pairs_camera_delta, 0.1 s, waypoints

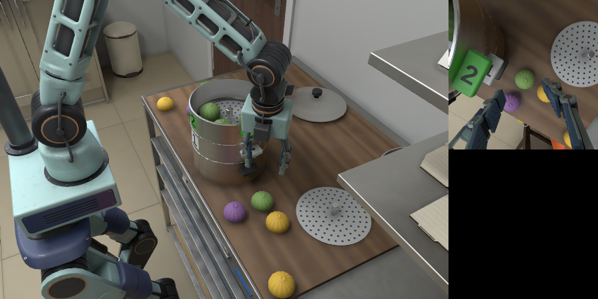R 97 30 894, 6 65 76, 95 21 -25, 68. Base. Camera 789, -1 -75 -67

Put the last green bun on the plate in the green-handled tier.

position x=-1 y=+61 z=+55 rotation rx=-0.2 ry=+0.2 rz=-0.2 | base forward=+0 left=-1 turn_left=+0.0
